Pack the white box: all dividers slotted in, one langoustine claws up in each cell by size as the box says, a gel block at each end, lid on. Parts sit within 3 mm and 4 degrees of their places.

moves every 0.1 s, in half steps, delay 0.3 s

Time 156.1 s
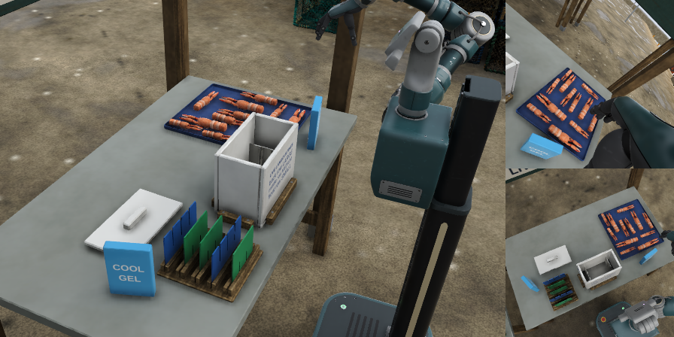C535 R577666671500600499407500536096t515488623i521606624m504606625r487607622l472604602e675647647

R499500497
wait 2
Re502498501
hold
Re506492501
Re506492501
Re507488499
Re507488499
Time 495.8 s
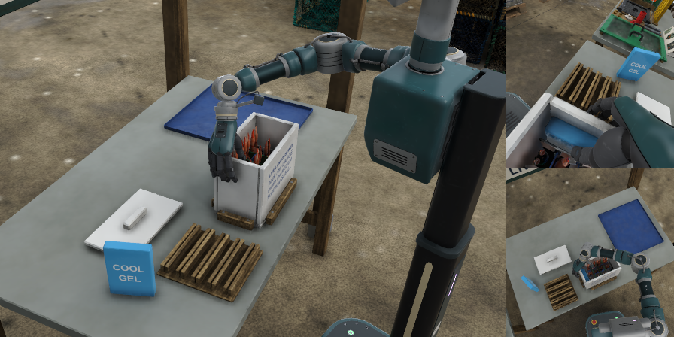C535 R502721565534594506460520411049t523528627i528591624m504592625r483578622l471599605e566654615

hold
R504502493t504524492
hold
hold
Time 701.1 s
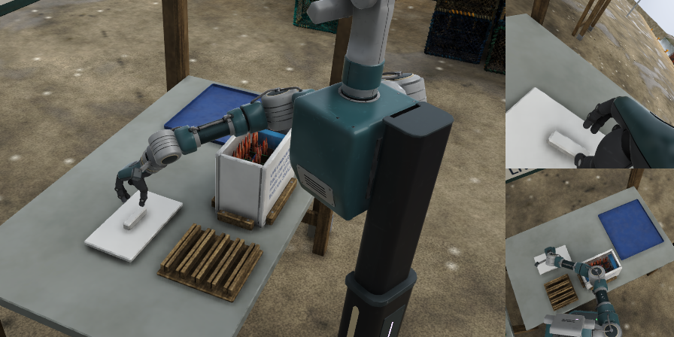C535 R430740549500600500409500542037t515521625i523573626m506574625r490540566l479539560e530673566

R501552498
R499544497
R501534498
R503526499
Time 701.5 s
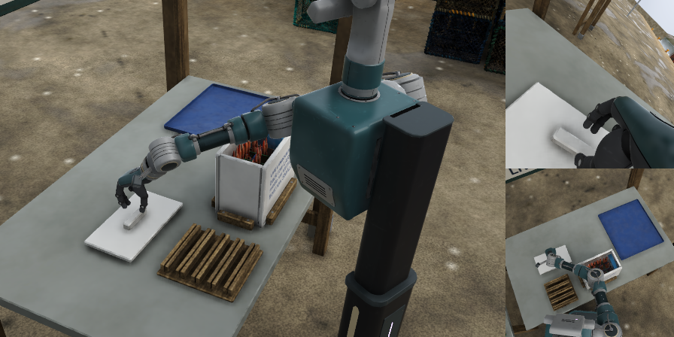C535 R430748549500600499409501542037t515521625i523573626m506574625r490540566l479539560e531679561

R501512498
R503504499
hold
hold
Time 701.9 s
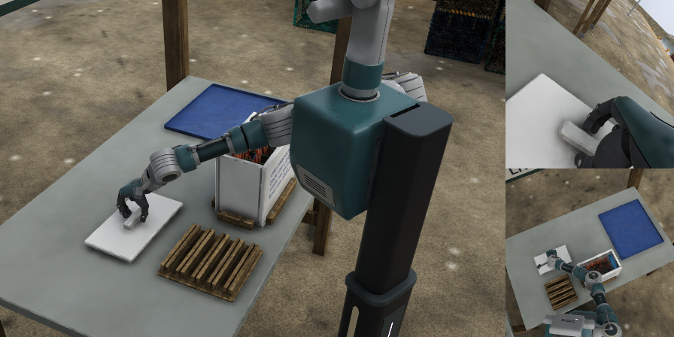C535 R430755549500600500409500542037t515521625i523573626m506574625r490540566l479539560e531682558

hold
Rt500507500i500494500m500494500
Rt500512500i500488500m500489500
Rt500509500i500491500m500491500
Rt500506498i500497499m500497499r500500499l500500499
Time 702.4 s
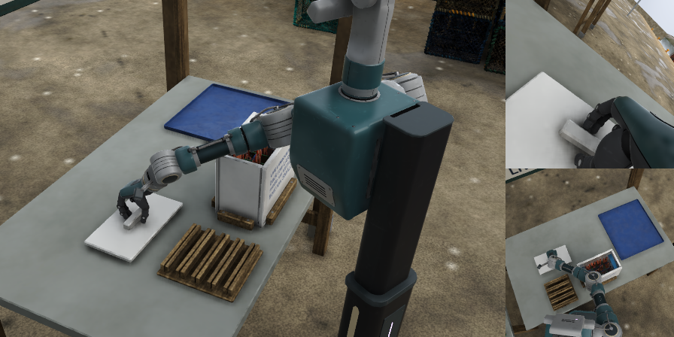C535 R430755549500600500409500542035t515522625i523572626m506572625r490540566l479539560e531682558

Rt501512496i499495498m500495498r500500497l500500498
Rt502520493i499491497m499492496l501500497
Ri499490497r500500497
Rm499491496r500500497l501501497
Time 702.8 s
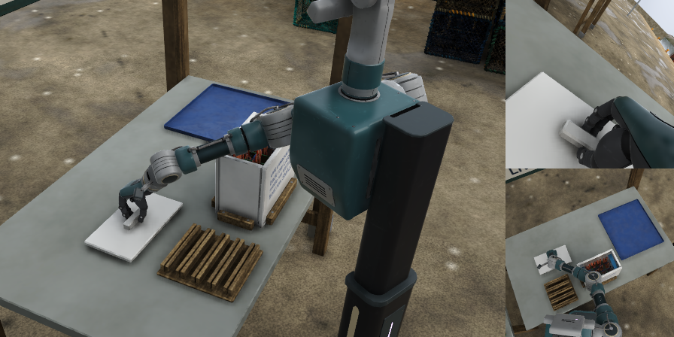C535 R430755549500600500409500542019t515531624i524565625m506565625r490540565l479539559e531682558

R501498498r500500497
Rm500492497r500500497l500500498
Rr500500497l500500498
hold
Rt501517494r500501498l500501498
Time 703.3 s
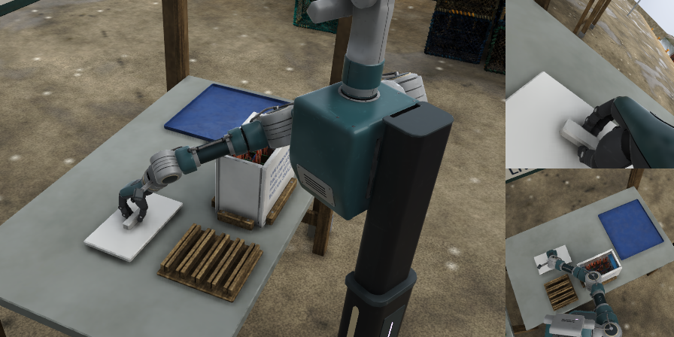C535 R430755549500600500409500542017t515532624i524564625m506564625r490540560l479540555e531682558

hold
hold
R501496498r499501499l500501499
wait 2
Rr500501499
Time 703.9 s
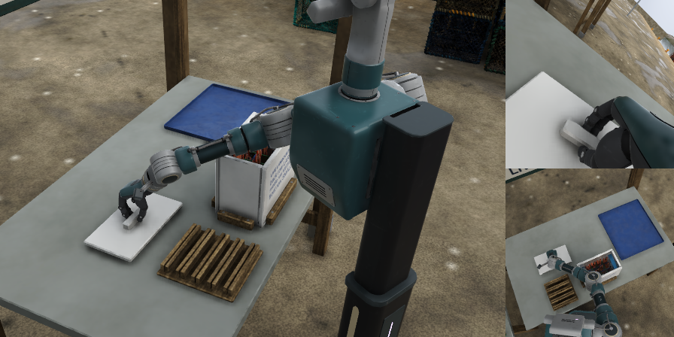C535 R430755549500600500409500542017t515532624i524564625m506564625r490541557l478541552e531682558

R501496498
R501484498
R501464498
R503432499
R503402499e501460539
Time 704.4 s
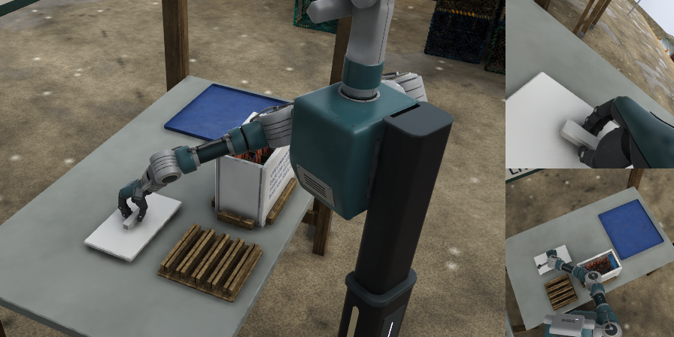C535 R430754548500600500409500542017t515532624i524564625m506564625r490542556l478542551e531681559

R503378499e499448543
R501370498500498500500e496442539
R501366498e493440533
R503366499e492432530
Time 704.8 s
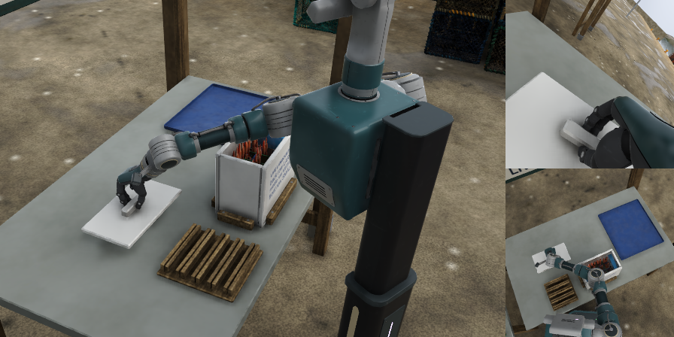C535 R430737548500600500409500542017t515532624i524564625m506564625r490542556l478542551e531675566

R509366500e493416533
R520374505e504424534
R549398518e531454547
R579426535e557478562
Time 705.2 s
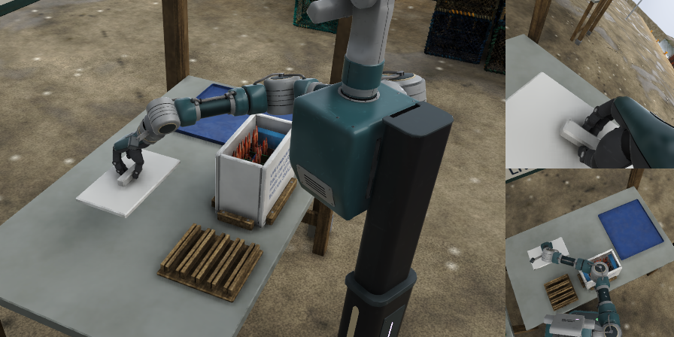C535 R431710549500600500409500541017t515532624i524564625m506564625r490542556l478542551e531661573

R603460546e580496570
R610482550e594504569
R614500550501498498500e602506564
R612502549e606504557
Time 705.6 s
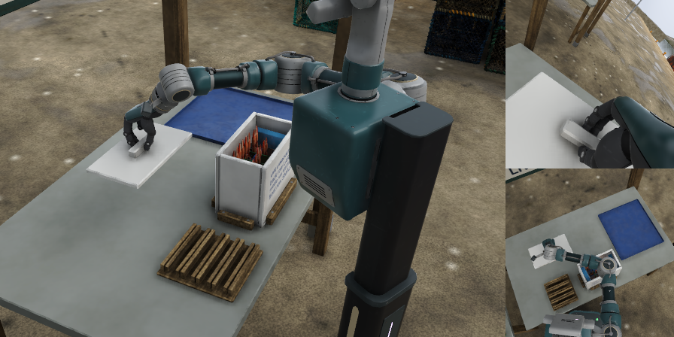C535 R444694555500600500409500542017t515532624i524564625m506564625r490542556l478542551e541654584

R613502547e611506548
R612500546e615502541
R612502546
R611502548
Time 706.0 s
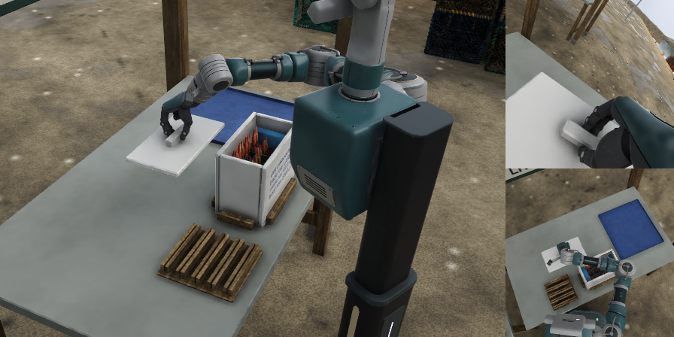C535 R467694565500600500409500541017t515532624i524564625m506564625r490542556l478542551e562655596

R611502548
R611500548
R610500545500498500500e634482497
R610500545
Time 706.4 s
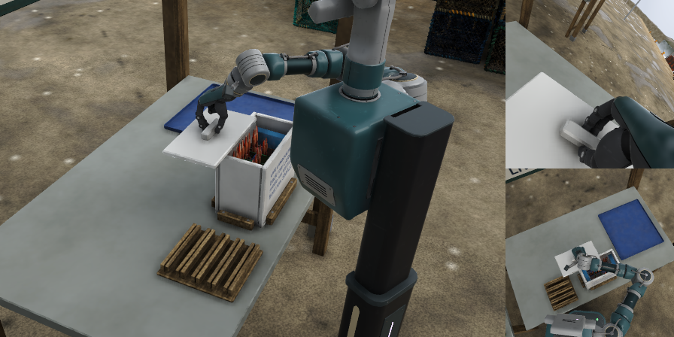C535 R492694576500600500409500541017t515532624i524564625m506564625r490542556l478542551e587655601

R609498547
R609498547501500498500
R609498547
R610500545
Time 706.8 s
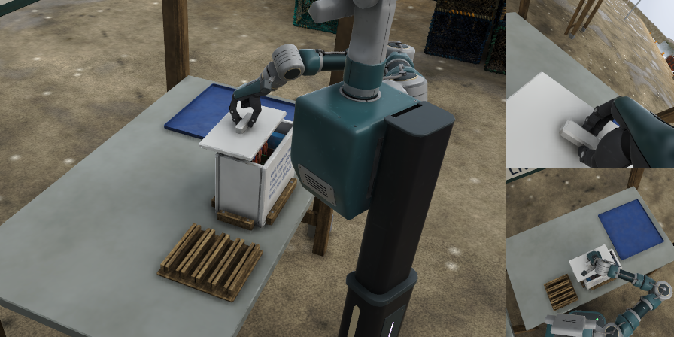C535 R512694585499600500408500540017t515532624i524564625m506564625r490542556l478542551e614652599

R605500545
R597498540
R570498530500498500500
R545498518t502517495i498489497r500501499
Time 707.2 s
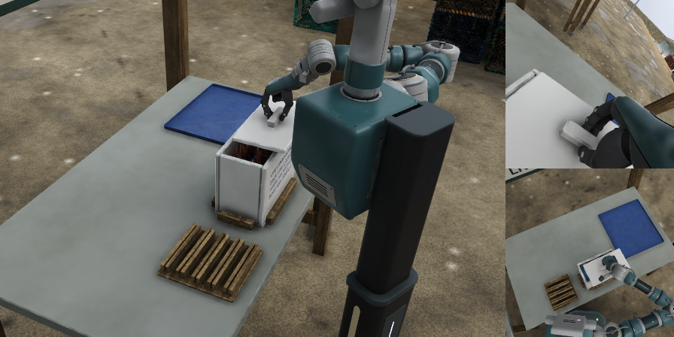C535 R534694595500600500408500540017t515532624i524564625m506564625r490542556l478542551e639646588

R519498506
R506498501
hold
hold
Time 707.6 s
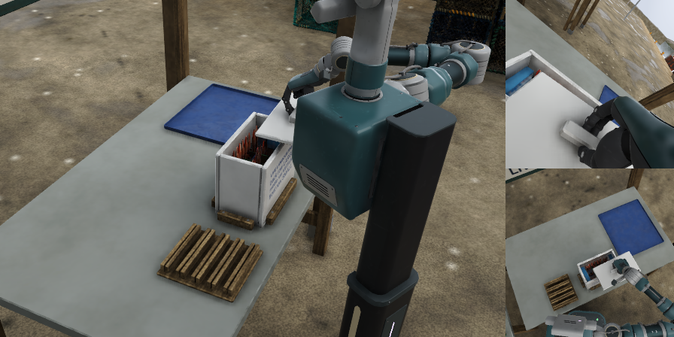C535 R545694600500600500408500539017t515532624i523564625m506564625r490543556l478542551e649642581

hold
hold
hold
R498500495
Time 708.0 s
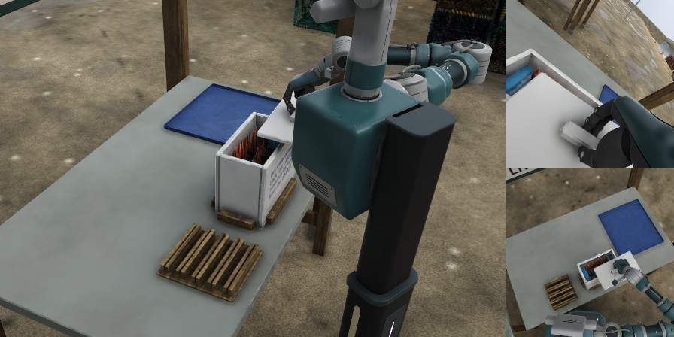C535 R545694600500600500408500539017t515532624i523563625m506564625r490543556l478542551e649642581

hold
hold
hold
R486498492
R469500485
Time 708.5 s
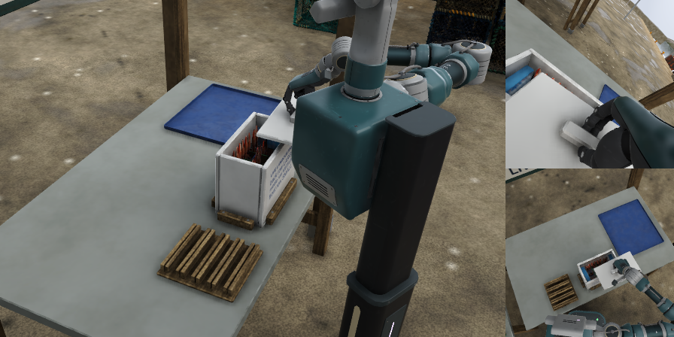C535 R545694600500600500408500539017t515532624i523563625m506564625r490543556l478542551e649642581

R445502476500502500500
R425506470498502499500e434524548
R413506463e415524553
R412506465498500499500e415524549
R421510465497502501500e417524538
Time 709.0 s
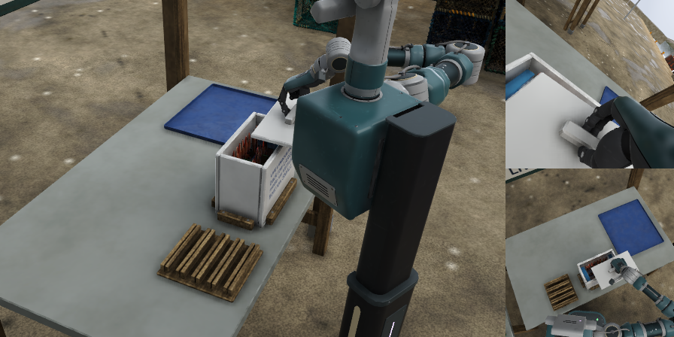C535 R537695597500600499408500540017t515532624i523563625m506564625r490543556l478542551e640646588

R432516469
R459524479
R484528491
R499528497
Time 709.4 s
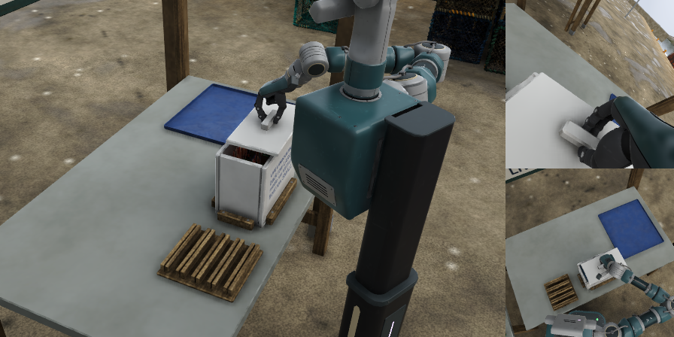C535 R520697590500600497409502541017t515532624i523563625m506564625r490543556l478542551e623651596

R501522498
R499514497
hold
hold
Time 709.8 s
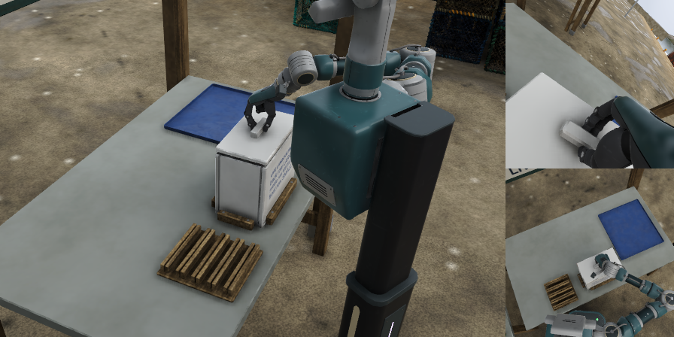C535 R517703589500600497409501541017t515532624i523563625m506564625r490543556l478542551e621654597

Rt502513496i499493498m500494498
Rt501505499i500497499m500498499
Rt500499500i500501500m500501500
Rt500499500i500501500m500501500
Rt500498500i500502500m500502500
Rt500498500i500502500m500502500
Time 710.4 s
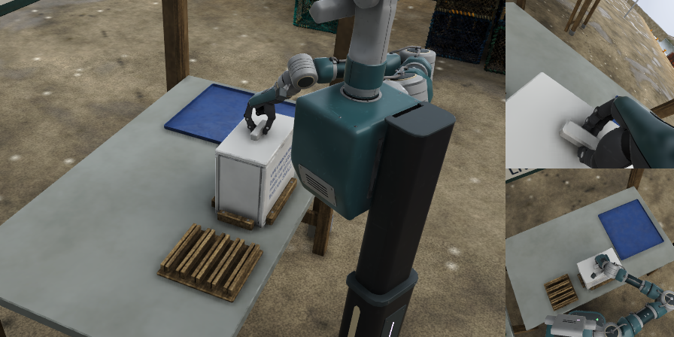C535 R517703589500600498409501541019t515531624i523564625m506565625r490543556l478542551e621654597

Rt500494500i500506500m500506500r500499501l500499501
Rt500491500i500508500m500506500r500499502l500499504
Rt500491500i500508500r500498506l500499503
Rt500496500i500506500r500499504l501499505
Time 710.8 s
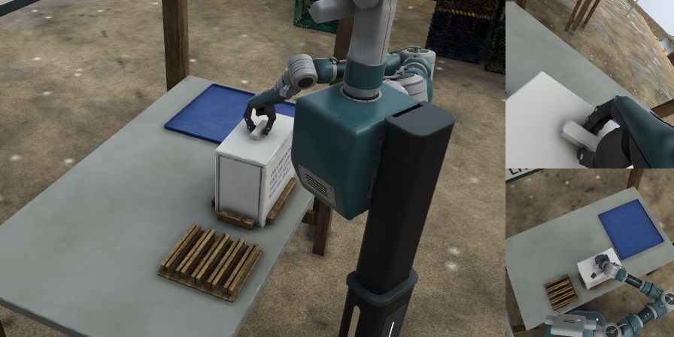C535 R517704589500600497409501541025t515528624i523567625m506568625r490543556l478541551e621654596

R499498497l501499504
R499486497t500501500r500498503l501499504
R499468497i501500500r500498503
R499438497i500497500r500499503
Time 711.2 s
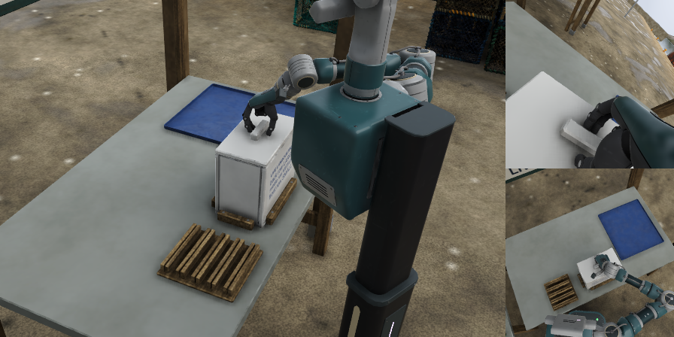C535 R517704589500600497409501541039t515520624i523575625m506572625r490541561l479540557e621654596

R500414496l500500501
R500398496i500497500r500501501
R500402496r500501501
R500424496r500501501
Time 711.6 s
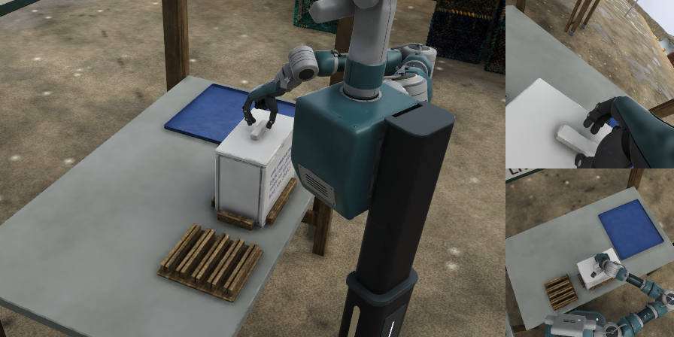C535 R517693589500600497409501541037t515521624i524574625m506572625r490539564l479539559e621650597

R499450497e498476503
R499476497
hold
hold
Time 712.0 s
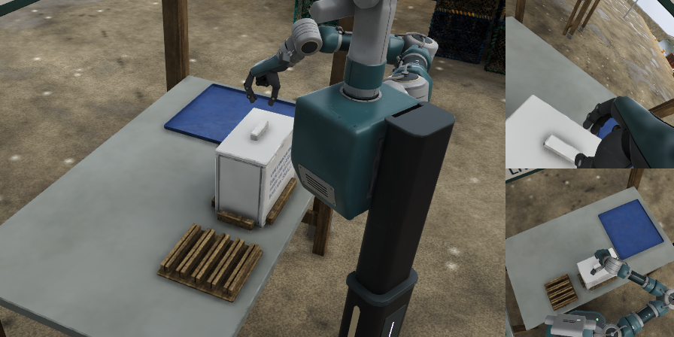C535 R517677589500600497409501541036t515521624i524572625m506572625r490540566l479539560e619644599

hold
hold
hold
hold
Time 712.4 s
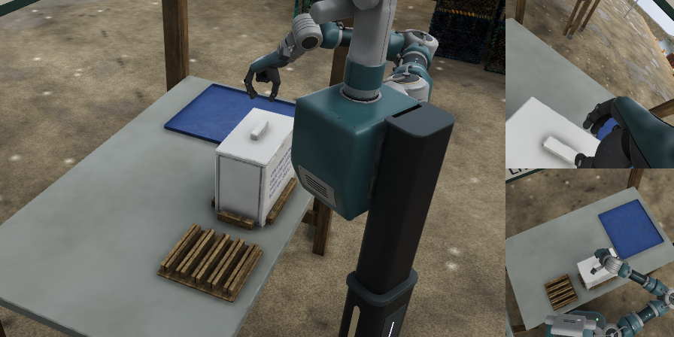C535 R517677589500600497409501541036t515521624i524572625m506572625r490540566l479539560e619643599

hold
hold
hold
hold
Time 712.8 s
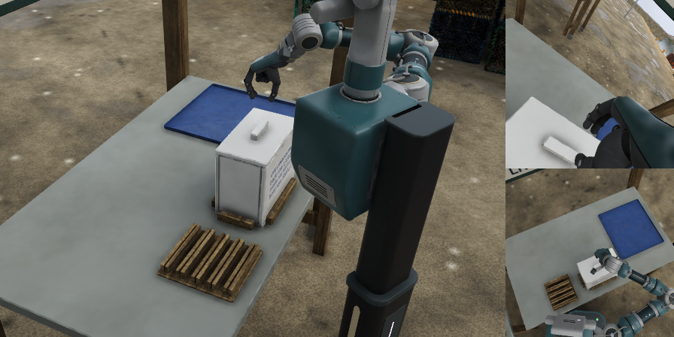C535 R517677589500600497409501541036t515521624i524572625m506572625r490540566l479539560e619644599

hold
hold
hold
hold
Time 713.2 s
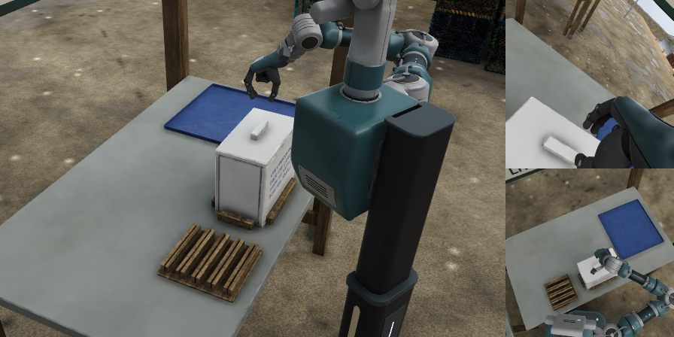C535 R517677589500600497409501541036t515521624i524572625m506572625r490540566l479539560e619644599

done
